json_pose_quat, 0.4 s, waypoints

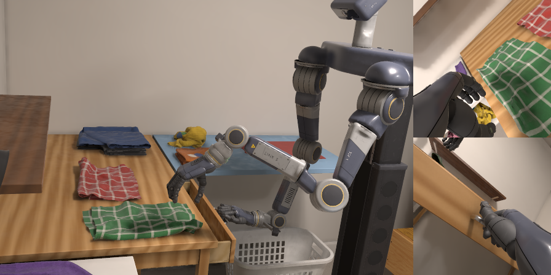R 387 -171 708, 85 0 -53, 53 1 85, 0, tips 54 100 78, 22 60 95, 4 58 92, -12 62 98, -31 63 73. L 597 94 953, 7 -1 -100, -98 17 -7, 51, tips 14 -14 124, 21 -79 125, 4 -80 125, -12 -80 121, -28 -82 110. Base. Camera 930 1308 1493, -29 -92 -27, -96 27 9
{"right": {"position": [0.387, -0.171, 0.708], "rotation": [0.344, 0.615, 0.623, 0.341], "gripper": 0.000, "thumb": [0.054, 0.100, 0.078], "index": [0.022, 0.060, 0.095], "middle": [0.004, 0.058, 0.092], "ring": [-0.012, 0.062, 0.098], "little": [-0.031, 0.063, 0.073]}, "left": {"position": [0.597, 0.094, 0.953], "rotation": [0.023, -0.645, 0.763, -0.028], "gripper": 0.051, "thumb": [0.014, -0.014, 0.124], "index": [0.021, -0.079, 0.125], "middle": [0.004, -0.080, 0.125], "ring": [-0.012, -0.080, 0.121], "little": [-0.028, -0.082, 0.110]}, "base": [0.000, 0.000, 0.000]}

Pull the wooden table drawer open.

{"right": {"position": [0.355, -0.172, 0.705], "rotation": [0.341, 0.615, 0.622, 0.345], "thumb": [0.055, 0.099, 0.078], "index": [0.022, 0.059, 0.094], "middle": [0.005, 0.057, 0.091], "ring": [-0.012, 0.062, 0.097], "little": [-0.031, 0.061, 0.073]}, "left": {"position": [0.597, 0.093, 0.953], "thumb": [0.015, -0.014, 0.124], "little": [-0.028, -0.082, 0.109]}}
